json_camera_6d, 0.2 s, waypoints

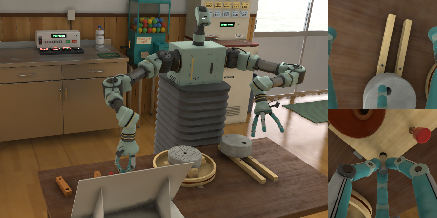R -161 270 1758, -6 95 31, -64 -28 72, 9, tips 0 -11 147, 12 7 147, -11 6 147. L 503 111 1982, 11 97 -22, -35 -17 -92, 142, tips 0 82 147, 71 -41 147, -71 -41 147. Base. Camera 958, 7 -93 -36
{"right": {"position": [-0.161, 0.270, 1.758], "rotation": [-0.769, 0.152, -0.620, -0.635, -0.280, 0.719], "gripper": 0.009, "thumb": [0.000, -0.011, 0.147], "index": [0.012, 0.007, 0.147], "middle": [-0.011, 0.006, 0.147]}, "left": {"position": [0.503, 0.111, 1.982], "rotation": [0.929, -0.179, -0.324, -0.353, -0.165, -0.921], "gripper": 0.142, "thumb": [0.000, 0.082, 0.147], "index": [0.071, -0.041, 0.147], "middle": [-0.071, -0.041, 0.147]}, "base": [0.000, 0.000, 0.000]}

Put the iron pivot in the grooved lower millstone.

{"right": {"position": [-0.159, 0.233, 1.744], "rotation": [-0.769, 0.148, -0.621, -0.636, -0.273, 0.722], "gripper": 0.000, "thumb": [0.000, -0.004, 0.144], "index": [0.003, 0.001, 0.142], "middle": [-0.002, 0.001, 0.142]}, "left": {"position": [0.503, 0.110, 1.982], "rotation": [0.929, -0.178, -0.324, -0.353, -0.166, -0.921], "gripper": 0.142, "thumb": [0.000, 0.081, 0.147], "index": [0.071, -0.041, 0.147], "middle": [-0.070, -0.041, 0.147]}, "base": [0.000, 0.001, 0.000]}
